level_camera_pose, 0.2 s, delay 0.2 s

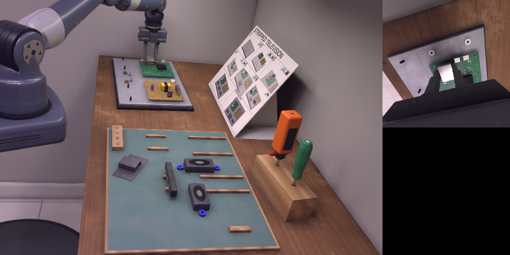R -90 575 1592, 0 100 1, 98 0 22, 31. Base. Camera 635, 7 48 87, 99 -14 0
R477644648500600501598500522031 B500500500

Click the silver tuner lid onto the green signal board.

R478644648500600500598500522000
